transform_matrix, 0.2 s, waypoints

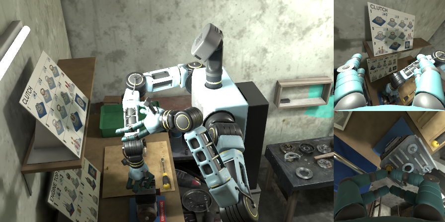R 372 92 207, -6 7 -100, -75 -66 0, 5, tips 19 -11 110, 19 10 110, -19 8 109, -19 -8 109. L 384 204 640, 74 -59 -32, -54 -81 23, 112, tips 19 66 131, 19 -66 131, -19 -66 131, -19 66 131. Base. Camera 399 1167 1305, -11 -83 -55, -99 16 -3
right matrix: 0.660 -0.748 -0.065 0.372 -0.744 -0.664 0.073 0.092 -0.097 0.000 -0.995 0.207; gripper: 0.005; thumb: 0.019 -0.011 0.110; index: 0.019 0.010 0.110; middle: -0.019 0.008 0.109; ring: -0.019 -0.008 0.109
left matrix: 0.400 -0.541 0.740 0.384 -0.002 -0.807 -0.590 0.204 0.917 0.235 -0.324 0.640; gripper: 0.112; thumb: 0.019 0.066 0.131; index: 0.019 -0.066 0.131; middle: -0.019 -0.066 0.131; ring: -0.019 0.066 0.131
base: 0.000 0.000 0.000

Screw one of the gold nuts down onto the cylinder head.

right matrix: 0.660 -0.748 -0.065 0.372 -0.745 -0.663 0.073 0.093 -0.098 0.000 -0.995 0.207; gripper: 0.000; thumb: 0.019 -0.008 0.108; index: 0.019 0.005 0.106; middle: -0.019 0.005 0.107; ring: -0.019 -0.005 0.107
left matrix: 0.399 -0.542 0.740 0.385 -0.003 -0.807 -0.590 0.204 0.917 0.233 -0.324 0.639
